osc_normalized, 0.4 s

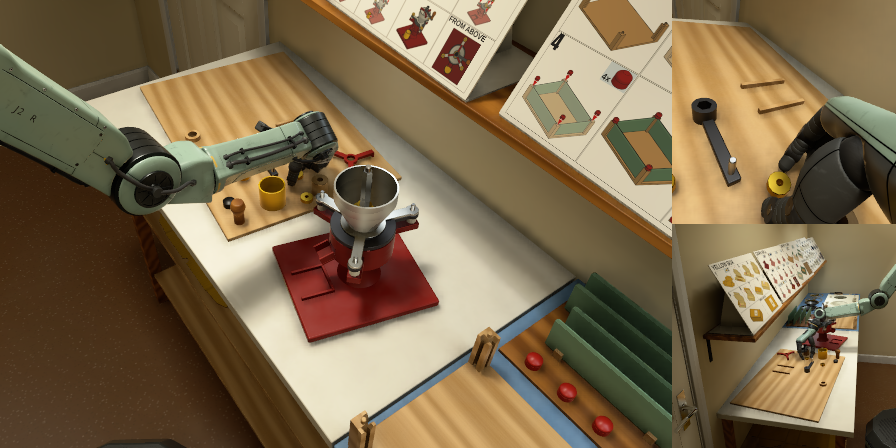R 706 -83 30, -3 31 -95, 100 9 0, 20, tips 20 29 149, 20 83 150, 8 53 89, -13 48 80. Base. Camera -153 -598 885, 63 31 -71, 46 -88 3

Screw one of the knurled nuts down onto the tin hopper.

[0.000, 0.000, 0.000, 0.000, 0.000, 0.000, 0.84, 0.001, 0.032, 0.000, 0.004, -0.031, 0.000, 0.000, 0.000, 0.000, 0.000, 0.000, 0.000, 0.000, 0.000, 0.000]
